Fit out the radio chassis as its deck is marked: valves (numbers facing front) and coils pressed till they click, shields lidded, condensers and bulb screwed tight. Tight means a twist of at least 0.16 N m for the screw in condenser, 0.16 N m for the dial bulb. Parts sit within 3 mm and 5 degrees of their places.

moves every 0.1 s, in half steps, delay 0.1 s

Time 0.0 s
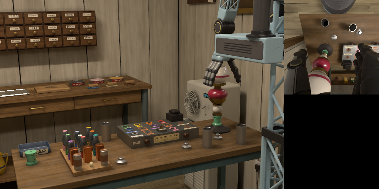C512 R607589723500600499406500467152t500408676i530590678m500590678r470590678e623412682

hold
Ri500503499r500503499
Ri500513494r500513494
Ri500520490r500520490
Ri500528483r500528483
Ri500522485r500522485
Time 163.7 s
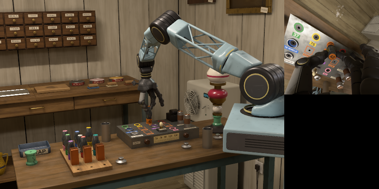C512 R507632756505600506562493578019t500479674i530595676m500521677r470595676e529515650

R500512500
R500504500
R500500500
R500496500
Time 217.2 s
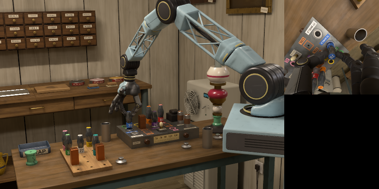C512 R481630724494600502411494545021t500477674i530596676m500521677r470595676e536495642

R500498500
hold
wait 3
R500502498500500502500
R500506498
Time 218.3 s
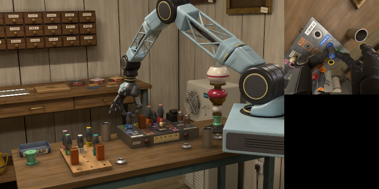C512 R481632724493600502411493545021t500477674i530596676m500521677r470595676e536496643

hold
R500510500
R500520500t500539478i500499500m500442457
R500526500
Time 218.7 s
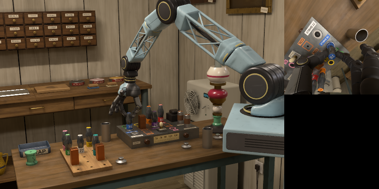C512 R481633724493600502411493545021t500477674i530595676m500521677r470595676e536496643

R498526500
R500528498
R500530498t500539478m500442459
hold
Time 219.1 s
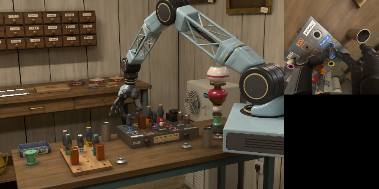C512 R481635724493600502411493545021t500478674i530595676m500522677r470595676e536497643

hold
R500512500
R500504500
R500500500
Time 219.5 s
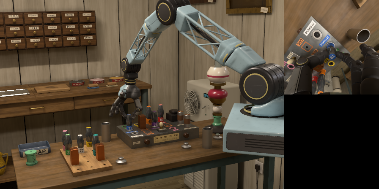C512 R481635724493600502411493545021t500478674i530595676m500522677r470595676e536497643

R500498500
R500496500
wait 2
R500498500t500521491m500466484
R500500500t500501500m500499500
Rt500499500m500500501
Rm500500499
Rt500500499m500499499
Rt500500499m500500499
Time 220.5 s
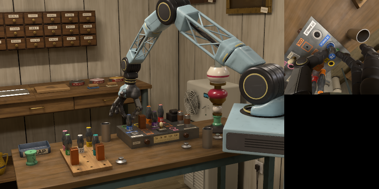C512 R481634724493600502411493545026t500475674i530595676m500524677r470595676e536497643

Rt500498500m500502500
R498494500t500497500m500503500
R496480498t500490501i500515492m500509500r500514492
R483464489t500487501i500517491m500511500r500519489e495484480
R462452472t500490501i500520488r500523485e484482467
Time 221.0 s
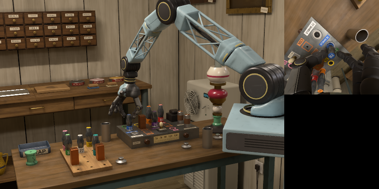C512 R480631723493600502411493546041t500467675i530606671m500532677r470605671e536495642

R431462454t500494501i500516489m500505501r500517488
R408488442500500498500i500513490r500511492
R393510435r500506495
R387520429500500498500i500504496
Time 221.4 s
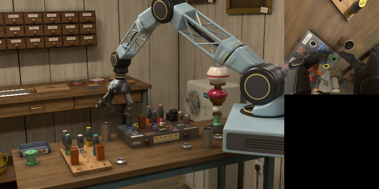C512 R463627712494600502411494546052t500462675i530623659m500537678r470624658e528496634

R385518427r500501499
R389518427i500502498
R398516437500500500500i500505496r500503497
R412514446r500504496
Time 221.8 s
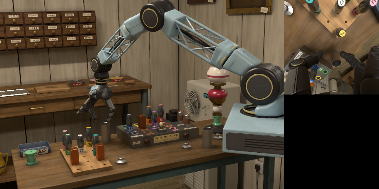C512 R441631698495600502411495546052t500462676i530622660m500537678r470622659e517504626

R435510460i500503497
R458506473502500500500
R479504485
R489502493
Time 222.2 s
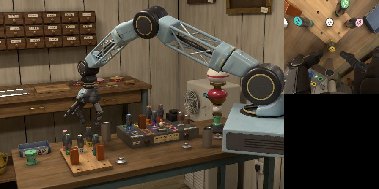C512 R431632691496600503411495546052t500462676i530625657m500537678r470621660e512509623

hold
hold
hold
hold
hold
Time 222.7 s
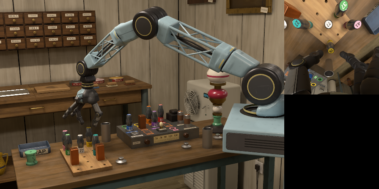C512 R430633691495600503411495546052t500462676i530625657m500537678r470621660e512509622

hold
R500514500498500500500t500503501m500496500r500503497
R500528500496500500500t500504501m500494500
R502536500t500505500
R500532498498500500500t500506500m500494500
R500526496t500506500m500494500
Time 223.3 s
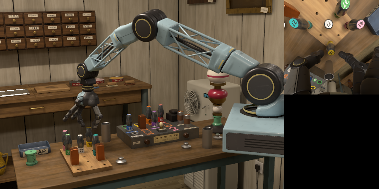C512 R431638691495600501411496546043t500465676i530625657m500532678r470620661e511513625

R500520500t500506500m500494500
R500510502t500506500m500494500
Rt500506500m500494500
Rt500506500m500494500
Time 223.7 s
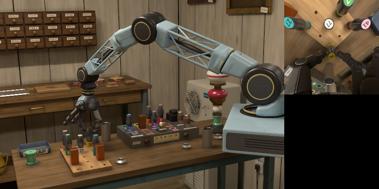C512 R430641691495600501411496546029t500472676i530625657m500525678r470620661e510515625

Rt500506500m500494500
Rt500507498i500499501m500488496
Rt500523490i500494505m500464482r500501499
Rt500538479i500493506m500446463r500497502
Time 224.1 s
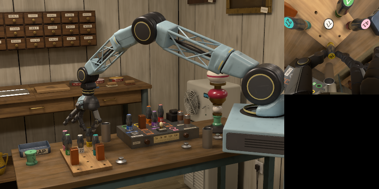C512 R430641691495600501411496546021t500476676i530624658m500520678r470620661e510515625

Rt500542475i500493506m500441456r500494505
Rt500542475i500492506m500441455r500493505
Rt500541476i500492506r500495503
Ri500492506r500496503
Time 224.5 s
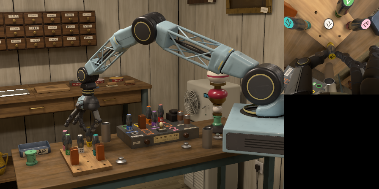C512 R430641691495600501411496546019t500478675i530614666m500520678r470611668e510515625

R500498500t500540477i500492505r500494504
R500490500i500492505r500494504
R500480500i500492505r500498501
R500470500i500492504r500499501
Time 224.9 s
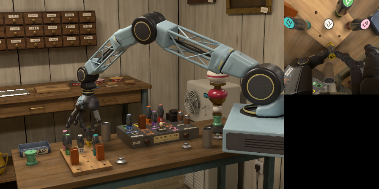C512 R430640691495600501411496546019t500478675i530605672m500520678r470605672e511514625

R500468500r500499501
R500478500
Ri500496502m500440455r500502499
hold
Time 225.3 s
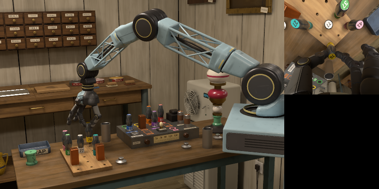C512 R430635691495600501411496546019t500478675i530598675m500520678r470605672e511511624

R500500500
hold
R500492500
R500480500
R500454500
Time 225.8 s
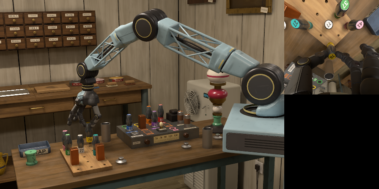C512 R430634691495600501411496546019t500478675i530595676m500520678r470606672e512511624

R502426500
R511410507e517456487
R526414522
R547434545
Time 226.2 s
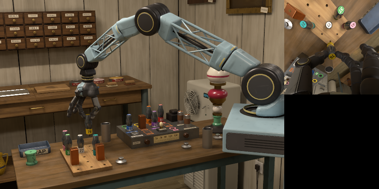C512 R432620692495600501411495546019t500478675i530595676m500520678r470606672e515502622

R571456569
R588474582
R594480588
R594482588
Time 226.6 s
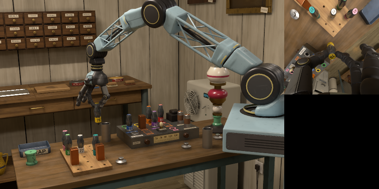C512 R446611706495600501411495546019t500478675i530595676m500520678r470606672e524497629

R594482588500500502500
R594484588
R594482588
R592492586
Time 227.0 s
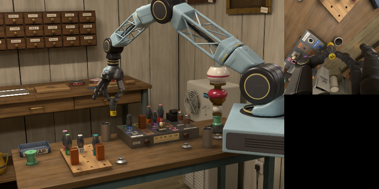C512 R465608724494600501411494546019t500478675i530595676m500520678r470606672e534494639

R588506584
R583534577
R573560567
R558572554e513540543
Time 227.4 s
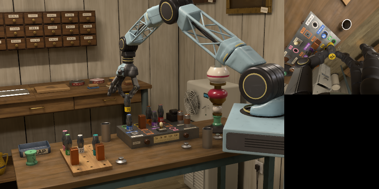C512 R482611741494600500411494546019t500478675i530595676m500520678r470606672e541499650

R545568543e508540536
R532552530e506530526
R517536515500500502500e503520516
R504520506
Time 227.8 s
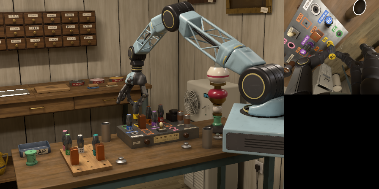C512 R490624749494600500411494546019t500478675i530595676m500520678r470606672e543505656

R502510500
hold
R500500498
hold
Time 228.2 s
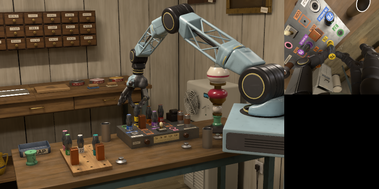C512 R491626749493600500411494546019t500478675i530595676m500520678r470606672e542506656

hold
hold
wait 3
R500504498502500500500
R500508496504498500500
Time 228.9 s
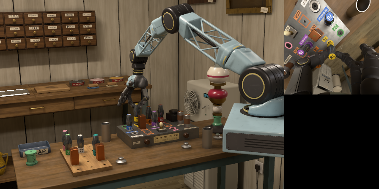C512 R491626749493600501411494546019t500478675i530595676m500520678r470606672e542506656

R500510494504498500500
R500508498
R500510500
R500512500
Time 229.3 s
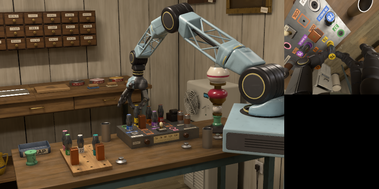C512 R491628749493600502411493545019t500478675i530595676m500520678r470606672e542506655

hold
hold
R500504500
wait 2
R500512500
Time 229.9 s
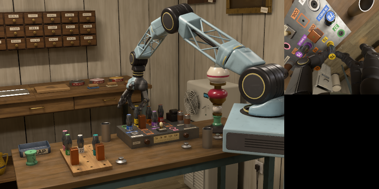C512 R491629749493600502411493545019t500478675i530595676m500520678r470606672e542506655

R500520500
R500526498
R500526498
R502528498
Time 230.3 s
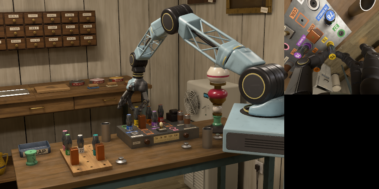C512 R490631749493600503411493545019t500479674i530595676m500521677r470606672e541507656

R502530500
hold
hold
R500514500
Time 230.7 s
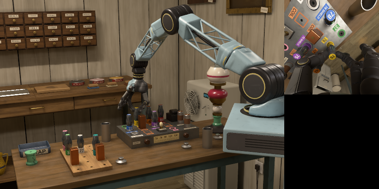C512 R491632749493600503411492545019t500479674i530595676m500521677r470606672e541507656

R500504500
R500500500
R500498500
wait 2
Rt500522491m500465483r500501499
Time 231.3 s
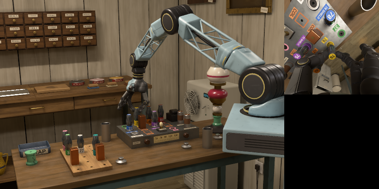C512 R491632749493600502411493545019t500479674i530595676m500521678r470606672e541507656

R500500500t500501500m500499500r500501500
Rt500499500m500500501
Rm500499500r500501499
Rt500500499m500499499
Rt500500499m500500499
Rt500496499i500502499m500504499r500502499
